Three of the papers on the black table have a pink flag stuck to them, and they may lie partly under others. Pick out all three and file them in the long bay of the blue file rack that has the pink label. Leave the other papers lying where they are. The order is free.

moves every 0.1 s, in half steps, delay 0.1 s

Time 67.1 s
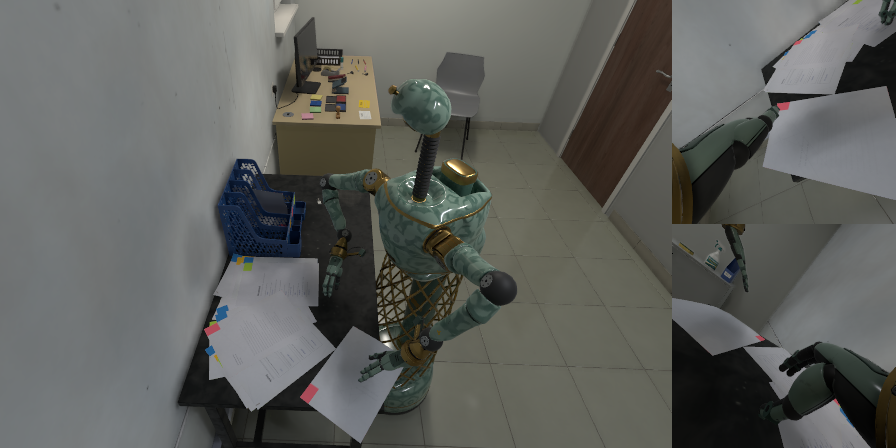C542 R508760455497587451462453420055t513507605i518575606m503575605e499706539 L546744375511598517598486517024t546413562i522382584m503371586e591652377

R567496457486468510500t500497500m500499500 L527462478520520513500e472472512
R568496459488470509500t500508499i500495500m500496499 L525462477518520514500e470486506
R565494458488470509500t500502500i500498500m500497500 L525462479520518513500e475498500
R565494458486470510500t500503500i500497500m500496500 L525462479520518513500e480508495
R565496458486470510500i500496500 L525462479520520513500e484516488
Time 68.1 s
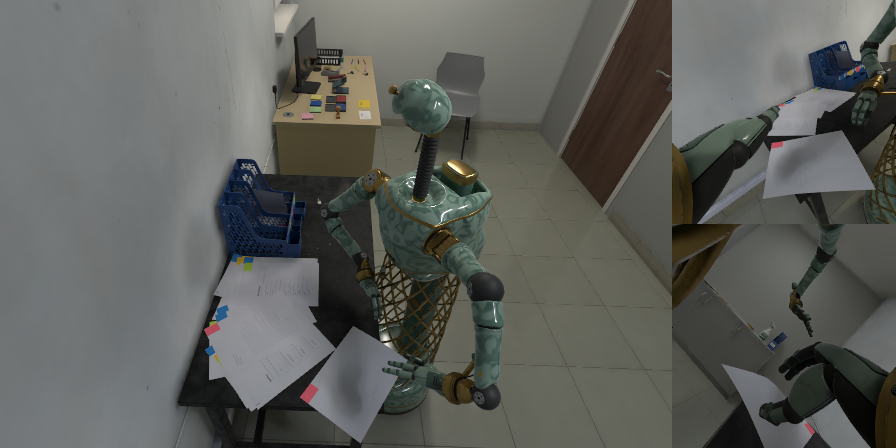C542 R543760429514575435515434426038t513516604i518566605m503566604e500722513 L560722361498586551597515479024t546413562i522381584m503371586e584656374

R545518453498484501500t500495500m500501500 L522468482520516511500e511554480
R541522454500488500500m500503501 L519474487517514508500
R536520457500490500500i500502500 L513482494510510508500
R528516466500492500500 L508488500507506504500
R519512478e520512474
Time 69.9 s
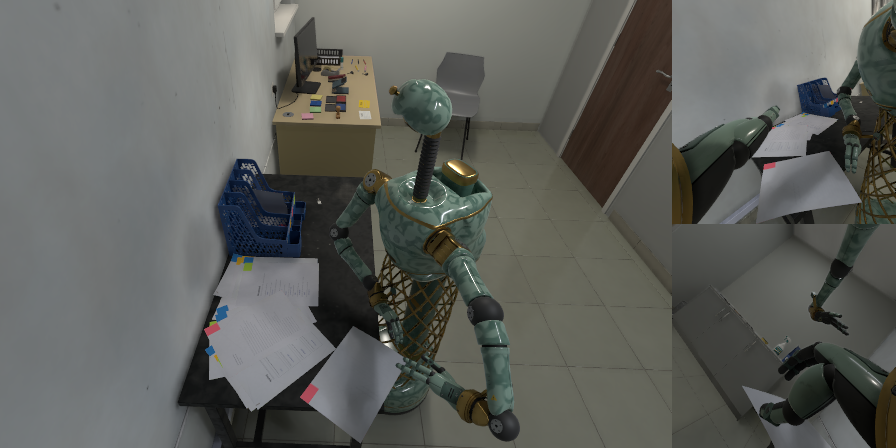C542 R555767414522575437525434429044t513511604i518568605m503568605e508727498 L564715357498578563592526471024t546413562i523381584m503371586e586668370

R501514504
R502530506
R502542506
R501544502
R500532485
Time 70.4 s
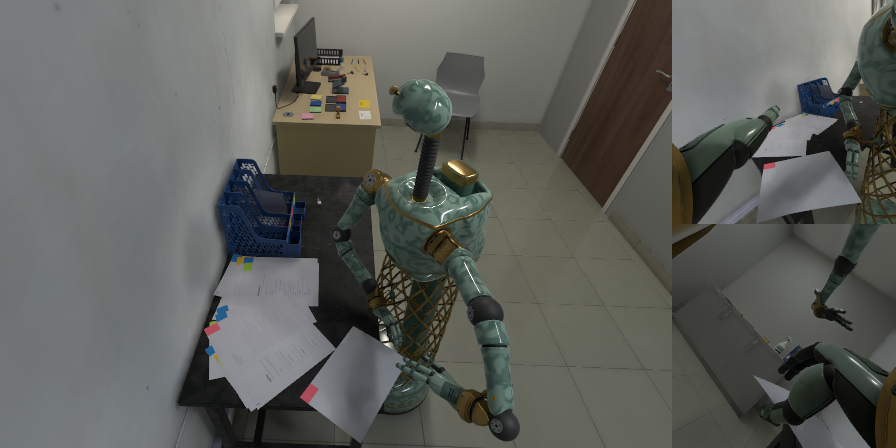C542 R555775415522575437525433430044t513511604i518568605m503568605e511728495 L564715357498578563592526471024t546413562i523381584m503371586e586668370

R498518469
R497508457
R498500453t500505500i500496500m500496500
R500494469t500506500i500495500m500495500
R500494492t500509500i500491500m500491500
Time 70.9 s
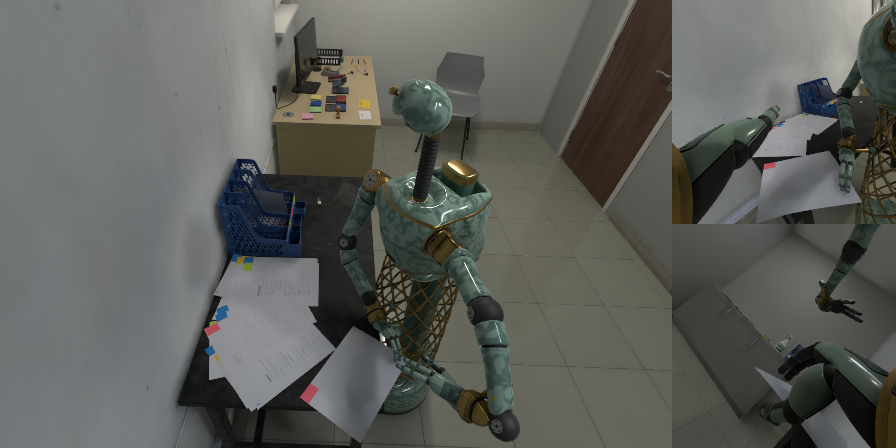C542 R555777404522575437525434429038t513514604i518565605m503565605e516726484 L564715357498578563592526471024t546413562i523381583m503371586e586668370

R499492502t500503500i500496500m500496500
R501492504t500505499i500497499m500498499
R501492504t500501500i500497500m500497500
R501494502t500503500i500495500m500495500
R501494502i500496500
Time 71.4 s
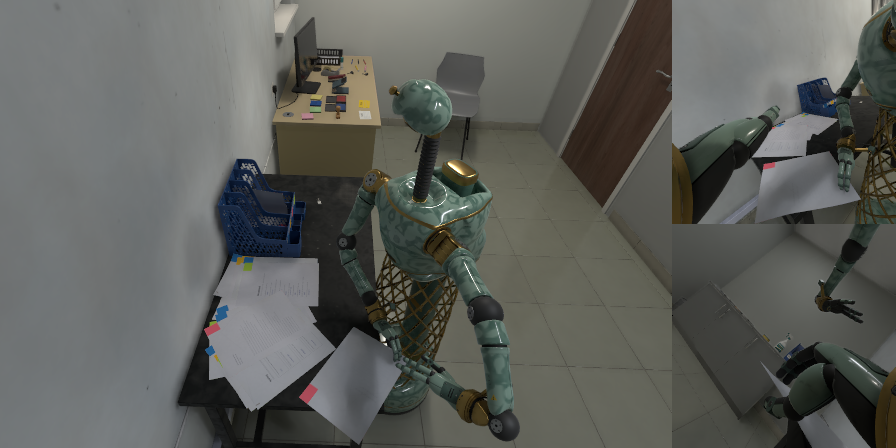C542 R554775404522575437525434429026t513520604i518558605m504558605e515726485 L564715357498578563592526471024t546413562i523381583m503371586e586668370

R501494502t500503500i500495500m500495500
Rt500503500i500495500m500495500
R501496504t500503500m500495500
Rt500503500i500495500m500495500
Rt500504500i500495500m500495500
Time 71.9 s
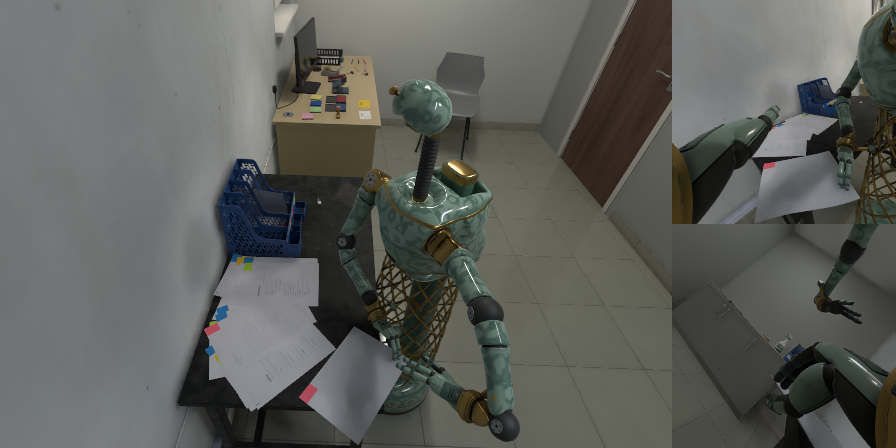C542 R554775404522575437525433429016t513523604i518552605m504552605e514726485 L564715357498578563592526471024t546413562i523381583m503371586e586668370

R501498502i500495500m500495500 Li500499498
Rt499504500i500495500m500495500
Rt499504500i500495500m500495500
Ri500494500m500494500
Rt500504500i500494499m500494500
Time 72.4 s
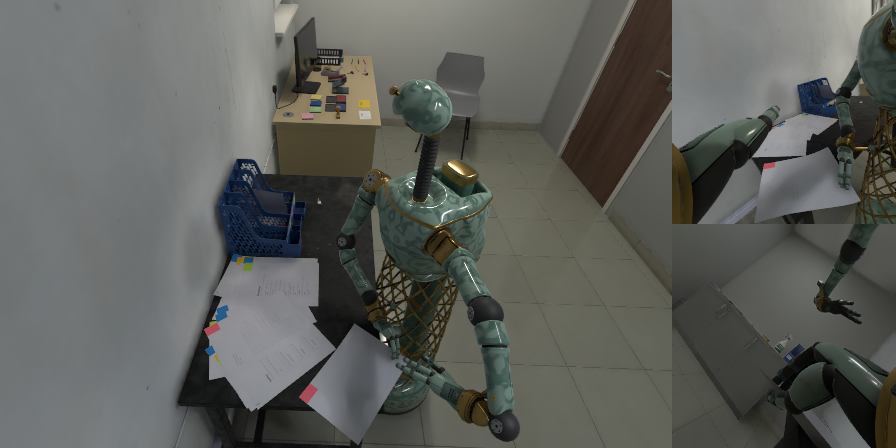C542 R554774404522575437525434429002t512529604i518544606m504543606e514726485 L564715357498578563592526471024t546413562i522381584m503371586e586668370

Rt500504500i500494498m500494499
Rt500505500
Rt500506500m500497499
R501496504t501504499i500499500m500498499
R499490502t501508497i499496498m501495498
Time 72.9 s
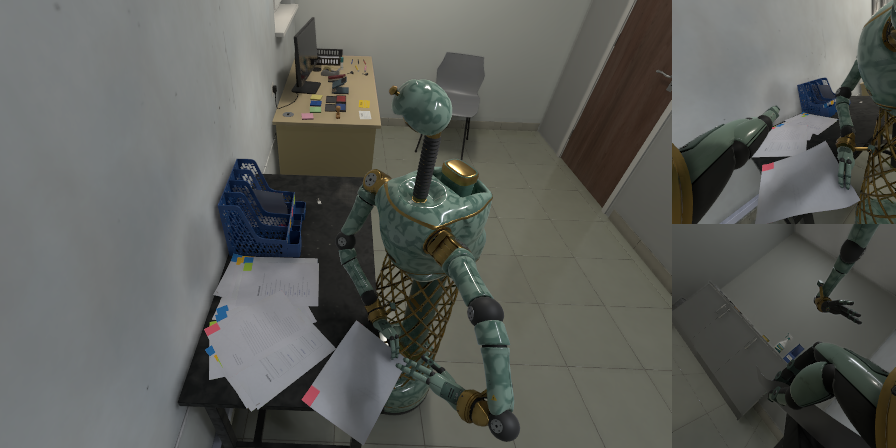C542 R554774404522575437525434429000t512530605i518541605m503540606e514726485 L564715357498578563592526471024t546413562i522381584m503371586e586668370

R494480500499504498500t501511496i499493497e497504513
R487466499497508497500
R484452500497510495500
R479440499498512494500m500495497
R475434498498514492500
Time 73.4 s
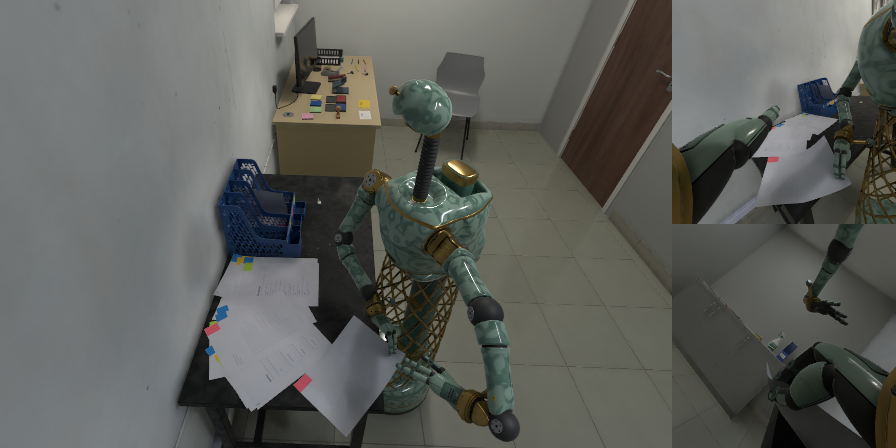C542 R551765403520573435518432429000t513530605i518540604m504540606e512727490 L564715357498578563592526471024t546413562i522381584m503371586e586668370

R471430499496516493500
R463428502496518493500
R455426504495520489500
R450422505493522488500e468474513
R448418508493522488500e473476514
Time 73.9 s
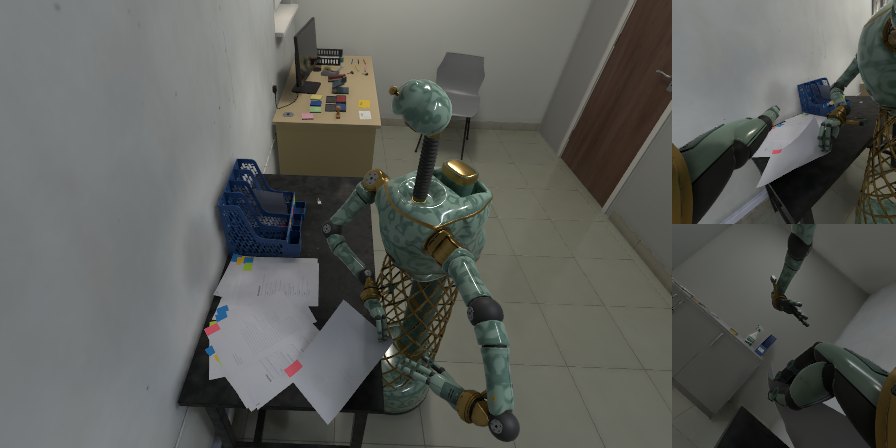C542 R538743403514569429498429430000t513530605i518539604m504540606e500719494 L564715357498578563592526471024t546413562i522381584m503371586e586668370

R447418510491524488500e473474514
R443422511490524486500e474474513
R441424512490524486500e477474514
R440426514490524486500e479476516
R436428517490524486500e482478517
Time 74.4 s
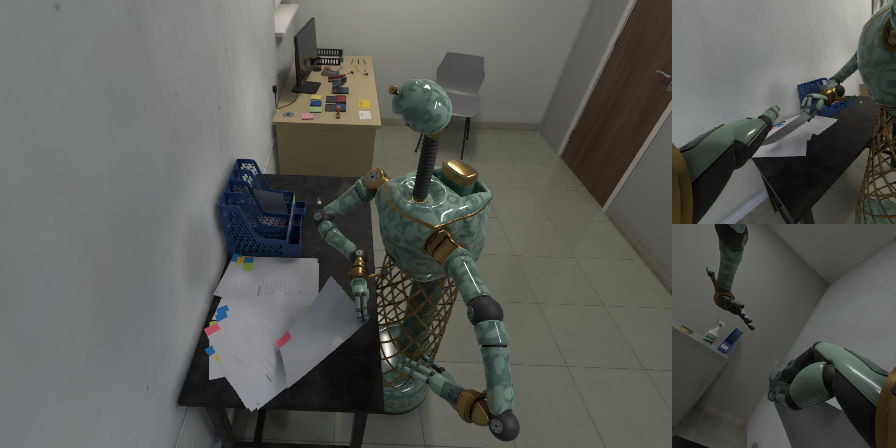C542 R522721405506562422473425439000t513530605i518539604m504540606e493712499 L564715357498578563592526471024t546413562i523381584m503371586e586668370

R432430518488526487500
R430432519488526487500
R431434520488526487500
R429434521486526487500
R428434519486526487500
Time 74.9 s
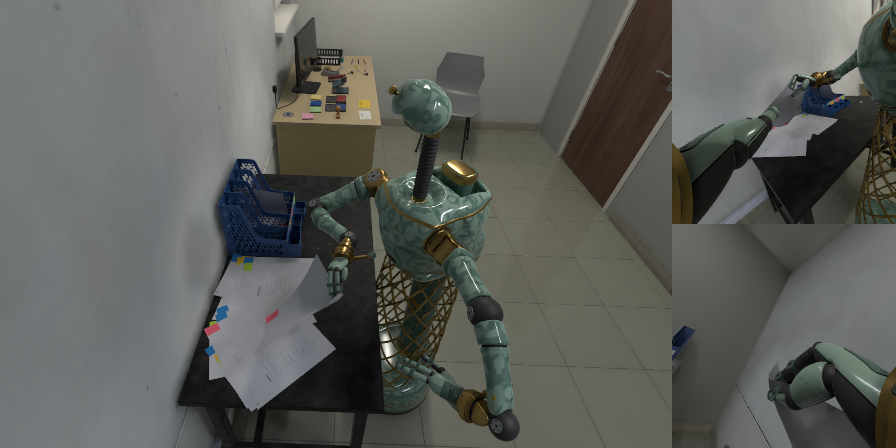C542 R504703409495554416452425454000t513530605i518539604m504540606e489706504 L564715357498578563592526471024t546413562i523381583m503371586e586668370

R429434521488526487500
R430434525488524487500e492478508
R433434528488524487500
R436436532488526487500 Li500498497
R439436537488528487500
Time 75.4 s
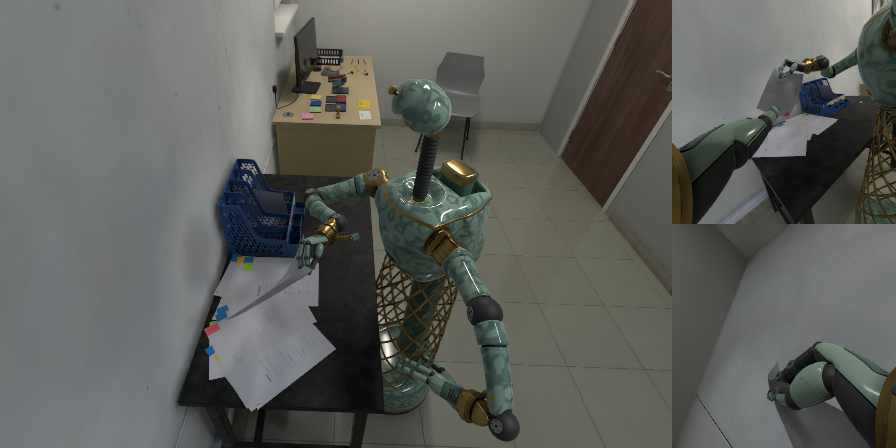C542 R482683416480545413432430479000t514530605i518539604m504539606e485696509 L564715357498578563592526471024t546413562i523381583m503371586e586668370

R443440542488528487500
R448442545486526487500
R451446550486526487500e496480509 Li500498498
R455448556488526487500e497482511
R458452561488528487500e498478509
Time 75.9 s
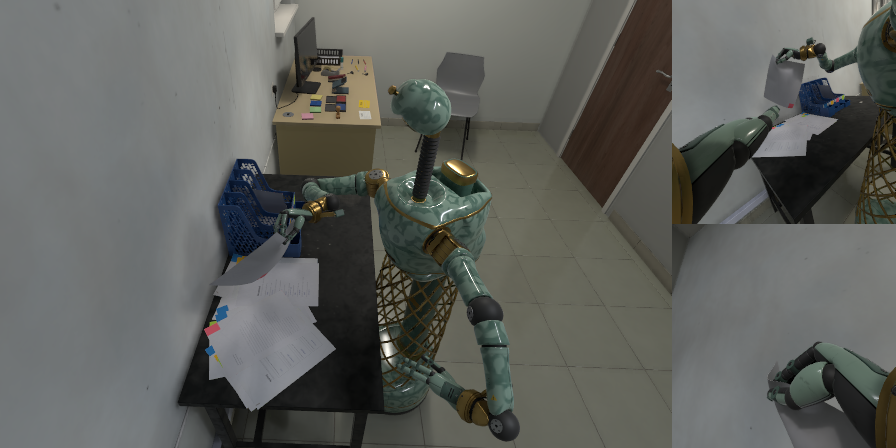C542 R466667429464539415421439505000t514530605i518539604m504539606e483689513 L564715357498578563592526471025t546413562i522380582m503371586e586668370

R464456566488528485500e498480515 Li500498498
R467458571488526485500e500466525
R469460577488528487500e502458537
R475464583488528487500e509452543
R478466589488528485500e513456548
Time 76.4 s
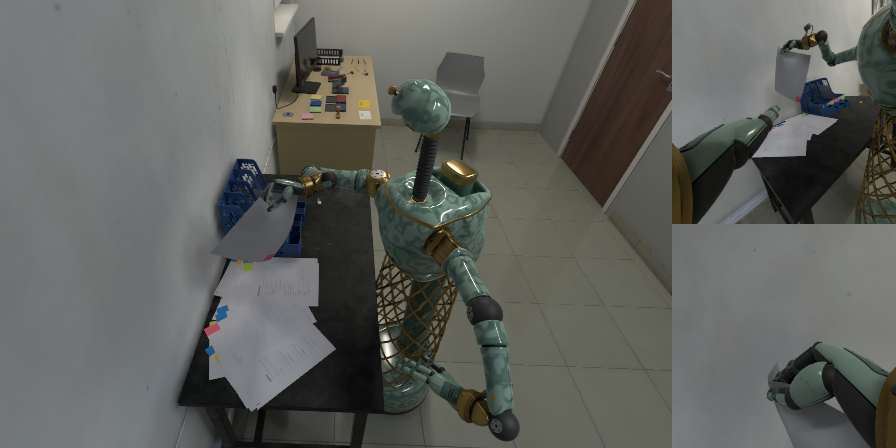C542 R456655449448536422418453533000t514530605i518539604m504539606e484678522 L564715357498578563592526471025t546413562i522379581m503371586e586668370

R484468595488528485500e520458553
R489470598488528485500e527458553
R496468600488530485500e529462548
R501468603488530485500e531470548
R505470602488528485500e533478547
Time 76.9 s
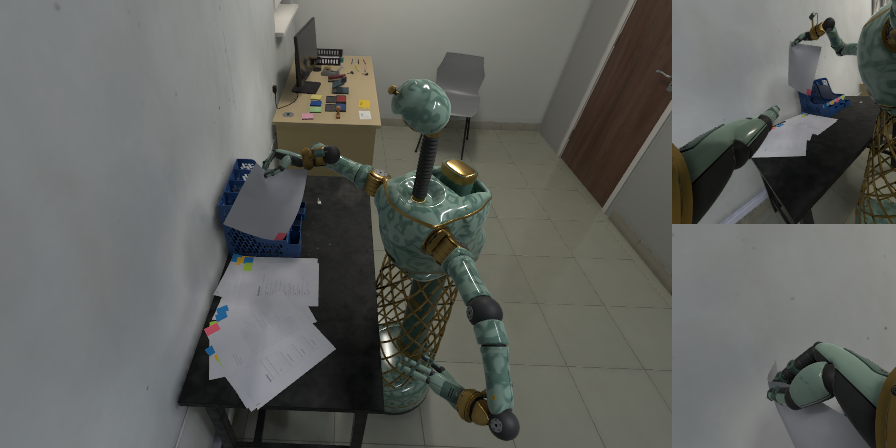C542 R453646477434536434425470559000t514530605i518539604m504539606e492668538 L564715357498578563592526471025t546413562i522379581m503371586e586668370

R507474604488526485500e534484541
R507476604488526487500e530494535
R505480602488528487500e529494530
R502482601488528487500e526498526
R502484599490526486500
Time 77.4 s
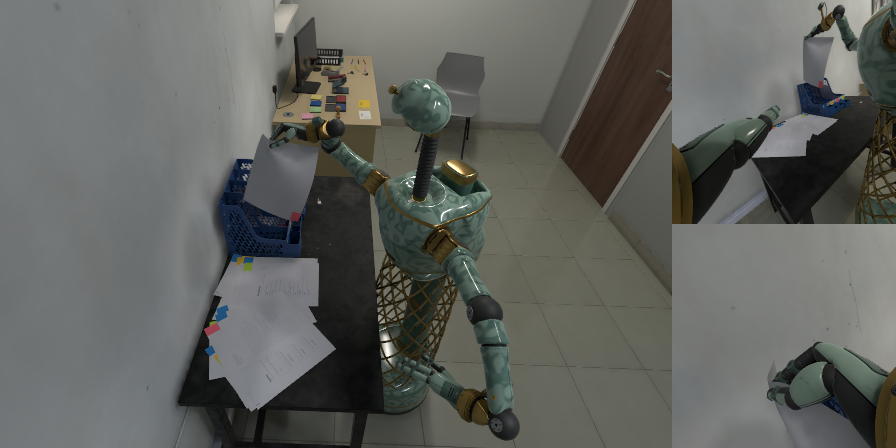C542 R454640505424539448440488579000t514530605i518539604m504539606e501666548 L564715357498578563592526471025t546413562i522379581m503371586e586668370

R500490599490524486500
R498492600488524487500
R496494600488526487500
R496494600491526488500
R496494600491526488500e515496510
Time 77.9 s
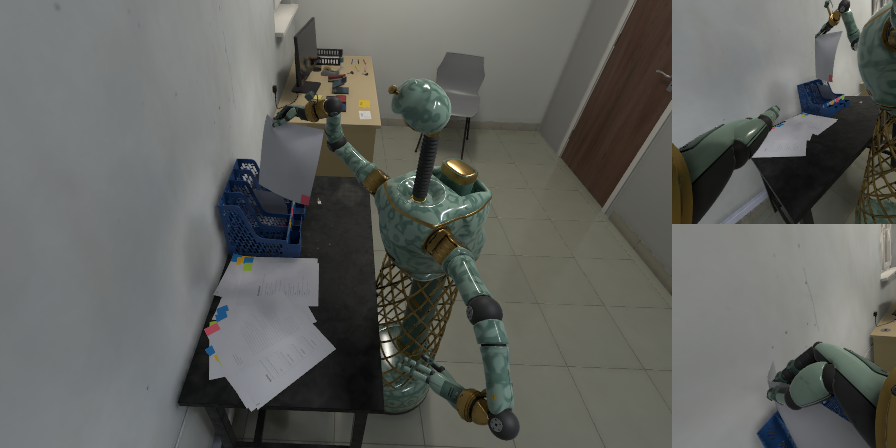C542 R453637533419545461459504591000t514531605i518539604m504539606e506667553 L564715357498578563592526471025t546413562i522379581m503371586e586668370

R496494600491526488500e517492510
R498494600491524488500e509490504
R497494596491524488500
R497494590491524490500
R498494577494522491500
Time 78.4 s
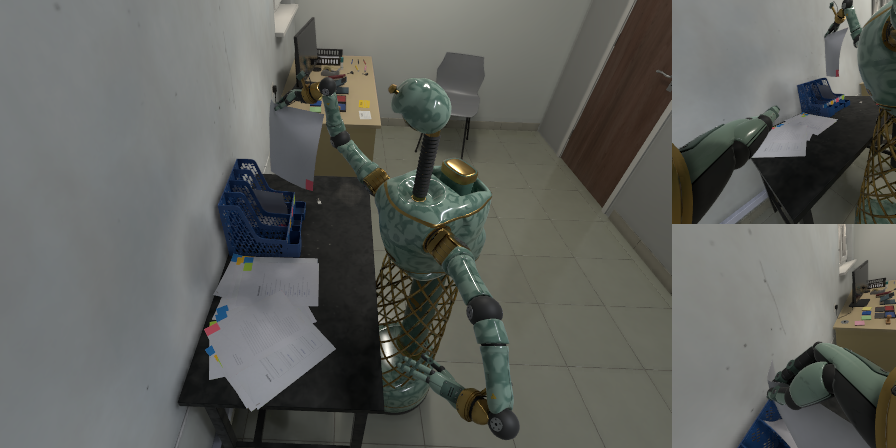C542 R452637558418551473478517596000t514531605i518539604m504539606e508665554 L564715358498578563592526471025t546413562i522379581m503371586e586668370

R499496558496516493500
R500496539498512494500
R502496524499510496500
R502498514
hold
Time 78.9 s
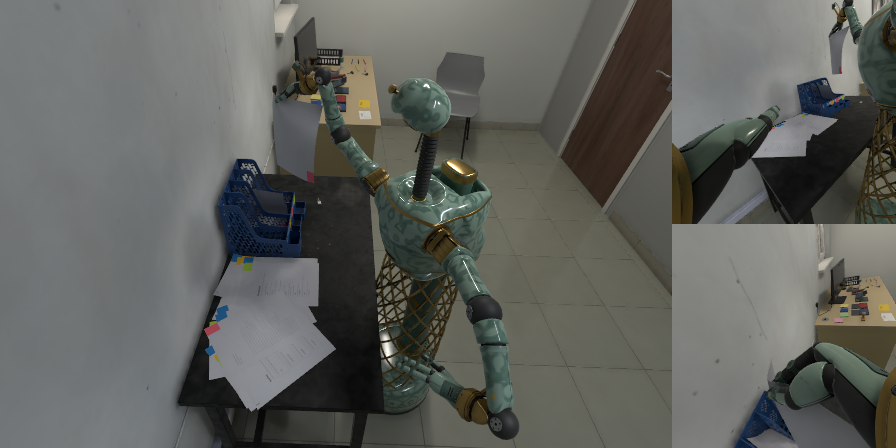C542 R452636570419555480491522597000t514531605i518539604m504539606e508660552 L564715358498578563592526471025t546413562i522379581m503371586e586668370

hold
R502500501
hold
R504500501
hold
hold
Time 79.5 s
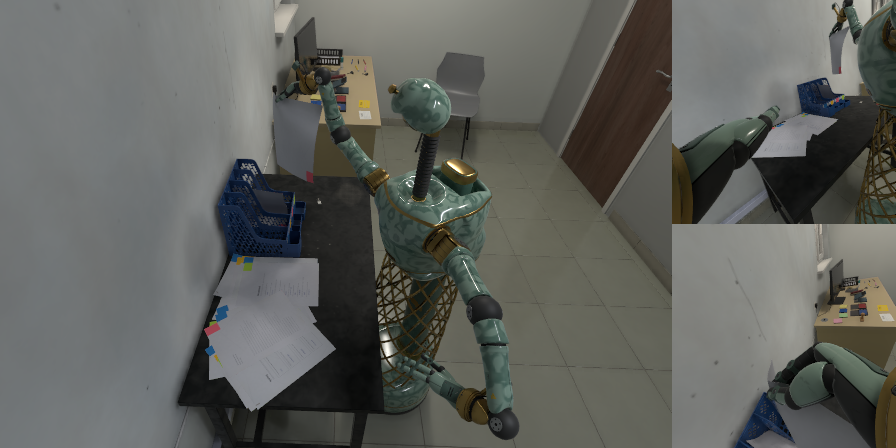C542 R452636570419555481491522597000t514531605i518539604m504539606e508660552 L564715358498578563592526471025t546413562i522379581m503371586e586668370

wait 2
R502500499501498502500
R500500500501494502500
R498502501501486504500
R494502500502478506500
R492504500502474508500
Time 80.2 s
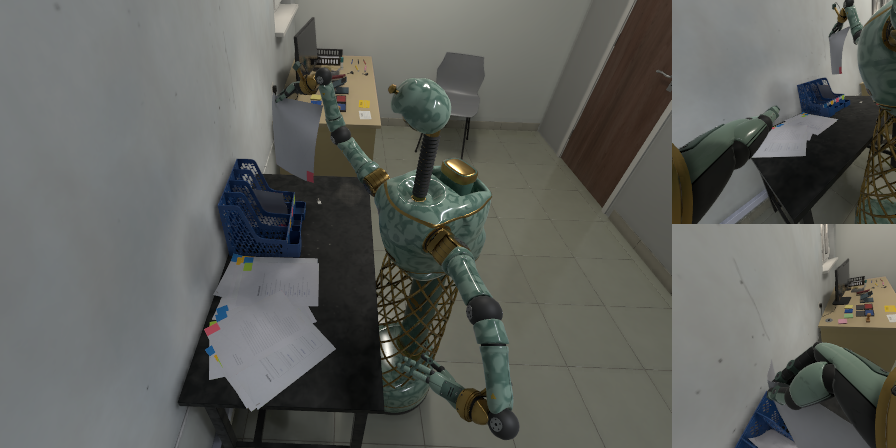C542 R451636570419553475483520596000t514531605i518539604m504539606e509661553 L564715357498578563592526471025t546413562i522379581m503371586e586668370

R491504498503470510500
R489502499505468509500
R489502497505468509500
R489504497503468510500
R489504497503468510500
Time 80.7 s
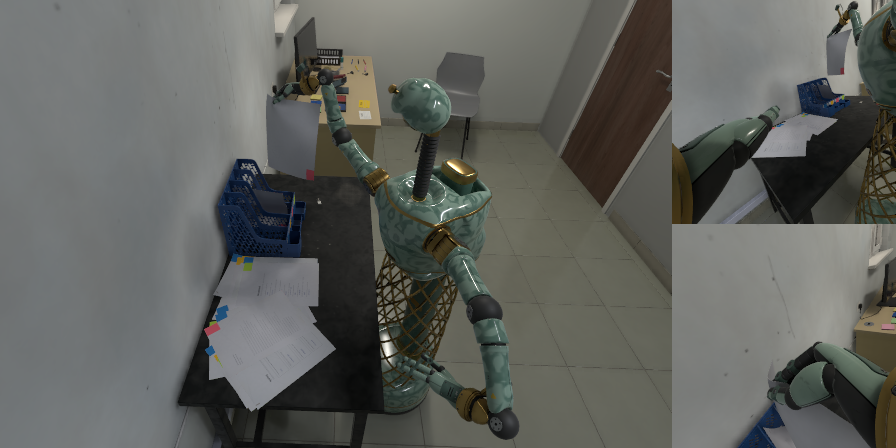C542 R448637568426548453454515588000t514531605i518540604m504539606e510664555 L564715358498578563592526471025t546413562i522379581m503371586e586668370

R489502497505468509500
R491502496505470509500
R491502498502472508500
R493502498502478508500
R495500497503486505500
